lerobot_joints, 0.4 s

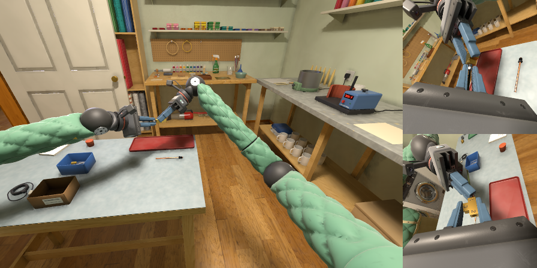R joints 64 14 -40 83 105 -94 151, 812 93 168, -37 75 -54, 92 22 -32, 30. L joints 85 59 -83 120 -120 27 -27, 801 129 160, 64 -69 -35, -59 -15 -79, 10. Torso joints 479. Camera 154 -6 464, 86 -10 -50, -11 -99 0
{"right_j1.pos": 64.4, "right_j2.pos": 13.9, "right_j3.pos": -39.9, "right_j4.pos": 83.0, "right_j5.pos": 105.4, "right_j6.pos": -94.3, "right_j7.pos": 150.6, "right_grip.pos": 27, "left_j1.pos": 84.9, "left_j2.pos": 58.7, "left_j3.pos": -82.6, "left_j4.pos": 119.6, "left_j5.pos": -120.0, "left_j6.pos": 27.5, "left_j7.pos": -27.0, "left_grip.pos": 9, "t1.pos": 479.5}

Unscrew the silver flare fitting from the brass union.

{"right_j1.pos": 61.1, "right_j2.pos": 16.7, "right_j3.pos": -38.6, "right_j4.pos": 92.6, "right_j5.pos": 94.3, "right_j6.pos": -84.8, "right_j7.pos": 134.0, "right_grip.pos": 1, "left_j1.pos": 83.5, "left_j2.pos": 55.5, "left_j3.pos": -75.9, "left_j4.pos": 111.4, "left_j5.pos": -80.6, "left_j6.pos": 42.8, "left_j7.pos": -33.3, "left_grip.pos": 0, "t1.pos": 478.6}
